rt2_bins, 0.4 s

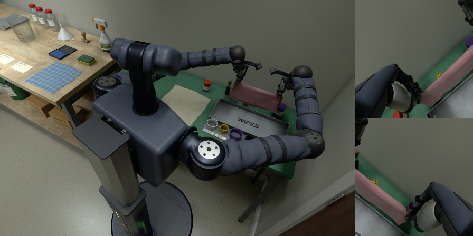R 691 -272 178, 0 1 -100, 96 30 0, 0, tips 16 30 124, 23 44 124, 6 45 125, -10 43 56, -22 42 51. L 655 -67 178, -1 1 -100, -100 -2 1, 0, tips 16 -33 124, 23 -48 125, 7 -45 125, -10 -43 56, -22 -42 51. Base. Camera -247 -343 867, 53 39 -75, 62 -78 3

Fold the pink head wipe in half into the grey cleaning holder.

0 115 120 102 128 128 129 255 128 128 128 128 128 128 128 128 128 128 128 128 128 128 128 114 120 102 128 128 129 255 128 128 128 128 128 128 128 128 128 128 128 128 128 128 128 128 128 128
